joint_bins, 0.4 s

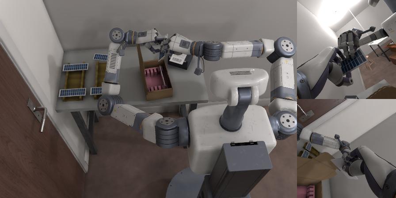R joints 101 16 -77 112 45 -42 42, 456 201 1121, 49 52 -70, 9 77 63, 0, tips 15 40 124, 23 54 125, 6 54 125, -10 40 64, -21 39 58. L joints 59 47 -23 86 141 -87 -51, 491 202 1099, -11 -74 -67, 9 66 -74, 27, tips 17 -19 107, 16 -77 108, 6 -45 62, -10 -43 56, -22 -42 51. Torso joints 567. Base. Camera -432 289 2049, 56 0 -83, -5 -100 -4

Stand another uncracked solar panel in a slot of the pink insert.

128 128 128 128 128 128 128 0 128 128 128 128 127 127 128 128 128 128 128 125 128 129 126 128 128 128 128 128 128 128 83 127 141 133 126 115 134 128 128 128 128 128 128 128 128 128 128 128 128 128
